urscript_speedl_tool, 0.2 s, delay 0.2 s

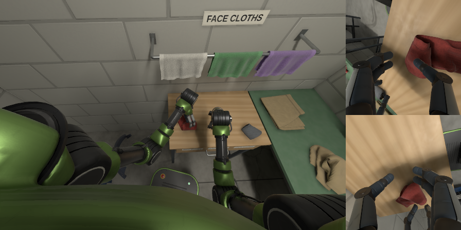R 257 730 362, 3 100 8, -34 9 -94, 40, tips 0 -29 145, 12 28 147, -12 28 147. L 111 746 366, 22 87 -44, -36 49 80, 43, tips 0 31 146, 12 -30 147, -12 -30 147. Base. Head 14 60. Camera 1637, 0 87 50, 100 0 0

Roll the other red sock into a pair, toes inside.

speedl(in_tool([0.000, 0.000, 0.000, 0.00, 0.00, 0.00]), a=5) # right
rq_move(174) # right
set_thumb([0.000, 0.000, 0.000]) # right
set_index([0.000, 0.000, 0.000]) # right
set_middle([0.000, 0.000, 0.000]) # right
speedl(in_tool([0.002, -0.010, 0.010, -0.59, 0.07, 0.19]), a=5) # left
rq_move(167) # left
set_thumb([0.000, 0.000, 0.000]) # left
set_index([0.000, 0.000, 0.000]) # left
set_middle([0.000, 0.000, 0.000]) # left
set_base([0.000, 0.000, 0.00])
set_head([0.00, 0.00])
